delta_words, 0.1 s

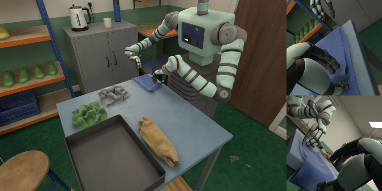R -37 543 1045, 23 70 -67, 22 -71 -67, 44, tips 13 11 104, 18 68 105, 4 68 105. L 93 553 869, -4 100 3, 81 5 -59, 27, tips 13 -19 105, 18 -60 105, 4 -59 105. Base. Camera 576, -1 60 80, 100 1 0

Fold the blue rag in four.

R left 2 near 2 ccw 2t500500500i500500500m500500500 L down 1 open 1t500500500i499500500m500500500 B500500500
